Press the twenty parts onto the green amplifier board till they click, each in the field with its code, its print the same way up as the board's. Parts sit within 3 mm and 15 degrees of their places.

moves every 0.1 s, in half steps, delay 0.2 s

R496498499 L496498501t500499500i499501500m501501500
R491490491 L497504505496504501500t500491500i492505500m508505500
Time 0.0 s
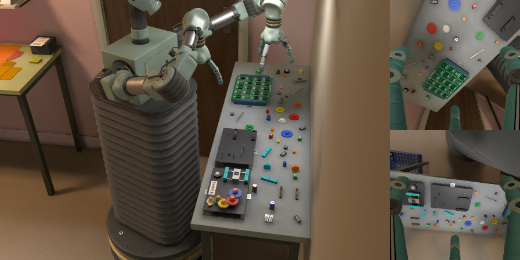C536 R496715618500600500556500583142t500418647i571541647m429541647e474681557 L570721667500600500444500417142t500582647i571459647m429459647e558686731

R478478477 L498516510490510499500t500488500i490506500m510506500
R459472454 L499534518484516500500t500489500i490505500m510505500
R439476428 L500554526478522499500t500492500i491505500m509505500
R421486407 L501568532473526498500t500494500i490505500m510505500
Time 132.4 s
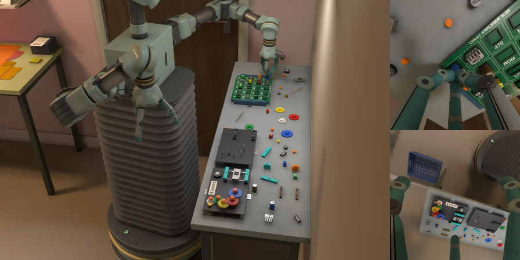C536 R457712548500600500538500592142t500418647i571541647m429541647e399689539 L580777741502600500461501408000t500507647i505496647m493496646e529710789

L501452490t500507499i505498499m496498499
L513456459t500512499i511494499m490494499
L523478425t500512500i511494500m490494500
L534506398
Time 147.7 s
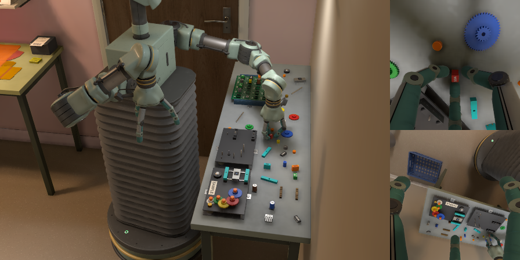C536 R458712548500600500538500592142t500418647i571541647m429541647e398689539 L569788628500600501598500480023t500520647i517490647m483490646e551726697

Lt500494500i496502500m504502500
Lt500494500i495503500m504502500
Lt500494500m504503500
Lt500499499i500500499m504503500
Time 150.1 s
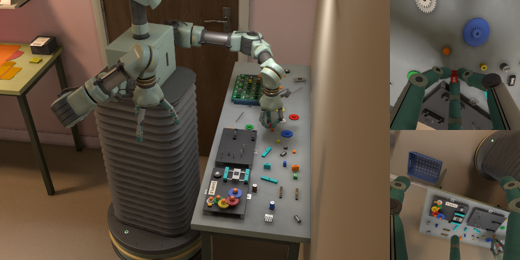C536 R458712548500600500538500592142t500418647i571541647m429541647e398689539 L568778636501600500586499449011t500512647i512492647m488493646e554718706

L488490589502588498500
L488490589502588498500
L488490589502588498500t500495497i494506496m506502497e499486580
L488490589500588498500t500494497i493506496m506503497e495486582
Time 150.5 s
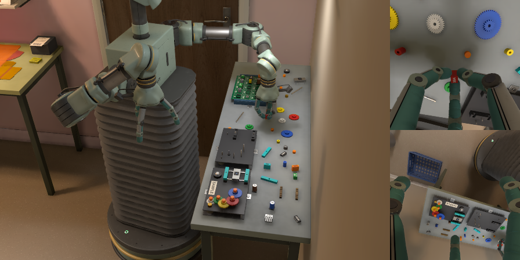C536 R458712548500600500538500592142t500418647i571541647m429541647e398689539 L566776650502600499552498415011t500512647i512492647m488493646e556714721

L488492589502588498500
L488490589502588498500
L488490589502588498500m506503497
L488492589502588498500
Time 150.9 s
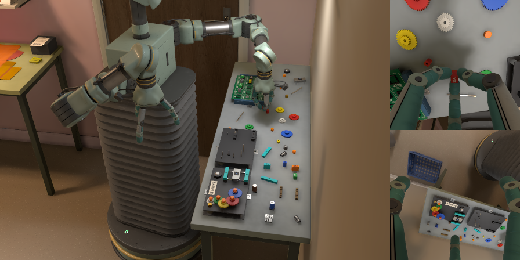C536 R458712548500600500538500592142t500418647i571541647m429541647e398689539 L565775664503600499504498400011t500512647i512493647m489493646e555711735

L489492587502588498500
L489494587502588498500
L491494588502588498500
L491496588502586498500
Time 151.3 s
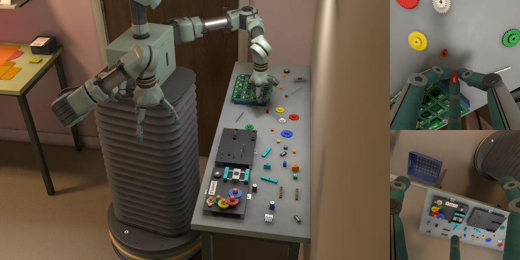C536 R458712548500600500538500592142t500418647i571541647m429541647e398689539 L563774678503600498456500410011t500512647i512493647m489493646e552707749

L491498584502580496500
L489502573502574496500
L491512556502564498500
L494522536502554498500t500495498i494506497m505502498
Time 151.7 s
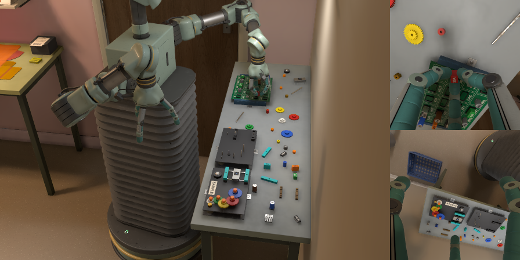C536 R458712548500600500538500592142t500418647i571541647m429541647e398689539 L562773692504600498419502441011t500512647i512493647m489493646e547704763

L497530520502538498500t500496498i495505497m503501498
L498532508502526498500
L500524504i494505497
L498512502500506500500
